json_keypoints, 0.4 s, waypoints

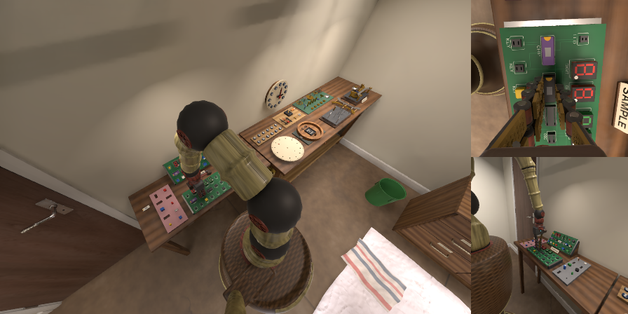R 460 58 69, 0 0 -100, 100 -1 0, 16. Base. Camera 34 146 959, 45 -38 -81, -64 -77 0
{"arm": {"points": [459.8, 58.3, 188.6, 442.2, 58.6, 68.5, 478.1, 58.1, 68.6]}, "base": [0.0, 0.0, 0.000]}

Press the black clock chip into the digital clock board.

{"arm": {"points": [459.6, 57.4, 177.8, 445.2, 57.7, 57.8, 474.7, 57.3, 57.9]}, "base": [0.0, -0.2, 0.000]}
